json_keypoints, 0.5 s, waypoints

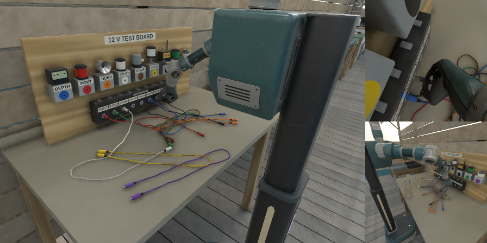R 643 -295 61, 46 44 -77, -4 -86 -51, 0, tips 18 35 106, 19 56 107, 7 45 62, -10 43 56, -22 42 50. Base. Camera -170 574 557, 53 -71 -46, -78 -62 5
{"arm": {"points": [587.6, -347.1, 153.6, 643.0, -285.9, 66.0, 642.2, -303.5, 55.6], "thumb": [18.3, 35.2, 105.7], "index": [18.5, 56.5, 107.3], "middle": [6.6, 45.0, 62.1], "ring": [-10.3, 43.0, 55.6], "little": [-21.9, 41.7, 50.3]}, "base": [0.0, 0.0, 0.000]}

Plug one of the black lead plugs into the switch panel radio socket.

{"arm": {"points": [597.6, -346.5, 154.2, 653.5, -286.6, 66.0, 652.6, -303.8, 55.9], "thumb": [20.1, 49.1, 97.9], "index": [21.6, 41.8, 97.5], "middle": [6.6, 44.9, 62.2], "ring": [-10.4, 43.0, 55.6], "little": [-21.4, 41.7, 50.4]}, "base": [0.1, 0.0, 0.000]}
